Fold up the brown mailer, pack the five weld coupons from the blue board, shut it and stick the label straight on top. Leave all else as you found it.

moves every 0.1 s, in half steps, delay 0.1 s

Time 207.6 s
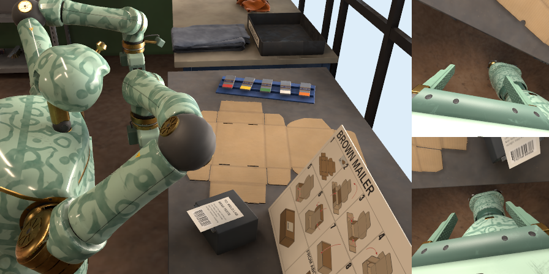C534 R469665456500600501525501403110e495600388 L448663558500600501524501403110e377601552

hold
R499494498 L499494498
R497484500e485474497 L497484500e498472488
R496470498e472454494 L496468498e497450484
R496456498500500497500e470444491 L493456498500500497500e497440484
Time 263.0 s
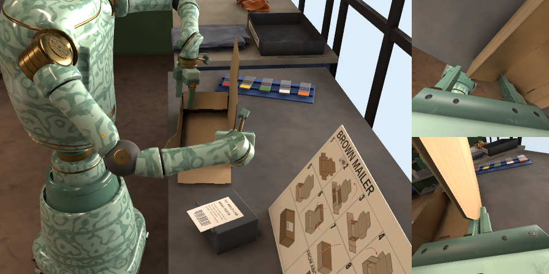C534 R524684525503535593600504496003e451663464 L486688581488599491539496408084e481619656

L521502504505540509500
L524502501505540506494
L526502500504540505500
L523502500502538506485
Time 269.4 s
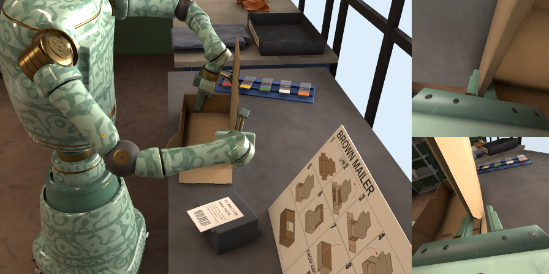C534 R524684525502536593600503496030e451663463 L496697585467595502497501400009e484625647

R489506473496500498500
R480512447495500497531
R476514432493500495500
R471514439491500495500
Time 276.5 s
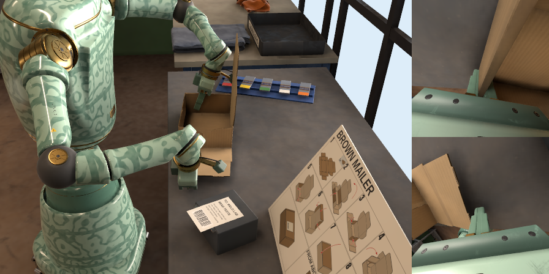C534 R493699480503591541497541409000e424645430 L496697586467594494496492400009e482628651

R501470543517500499500
R501450543520498499500
R501438556 L499502496503500500500
R503440567501500502500 L499502493504500499500
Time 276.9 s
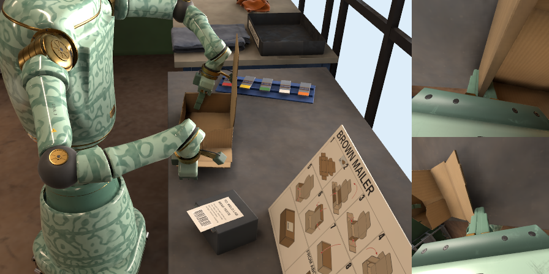C534 R493691487503586551497551414000e425645430 L496697587467594497496495400009e482628651

R505444573484498505500 L499502493506500501500
R509450575469496510510 L498502494506500501500
R512458575459496513506 L499502496503500500500
R515464575450498512518
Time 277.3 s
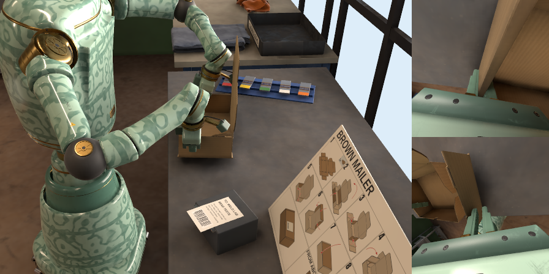C534 R495679505497594534496534406002e444641438 L496697586467594502497501400009e484626648

R515472575449498510500 L499502498
R514484574455500508539
R510502566468500505500
R506516562481500505515e549496573
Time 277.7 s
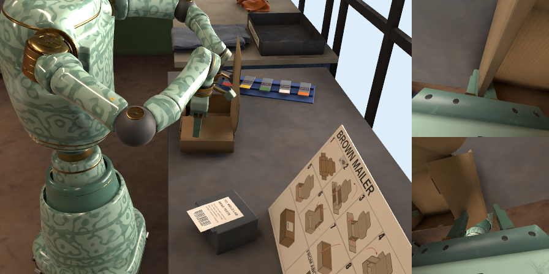C534 R497675519490599505496505400061e463633452 L496697586467594502497501400009e484626647

R501532543494500508500
R498540523499500511495
R496546511501500514500
R495546507501500514485
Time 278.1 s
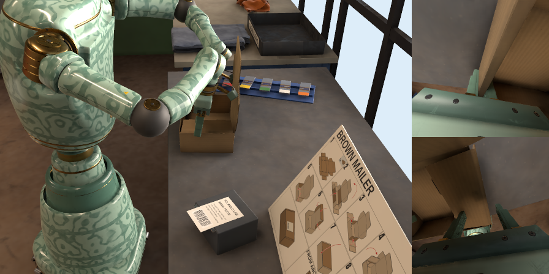C534 R497684527482598500496499400067e470635465 L496697586467594502496501400009e484626647

R496548501500500510500
R497550497501500507487
R498548494
R498546491497500503481
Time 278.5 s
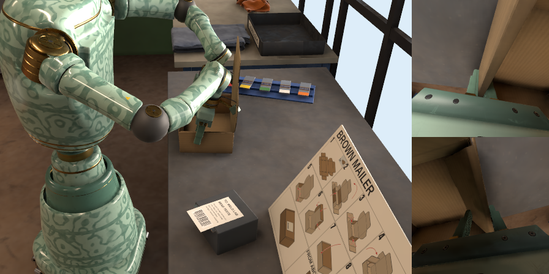C534 R497693527476597501496500400039e469641467 L496697586467594501496500400009e484626647

R498530491491500502500
R498522491486500501490
R497522487484500503490
R497520484488500504490
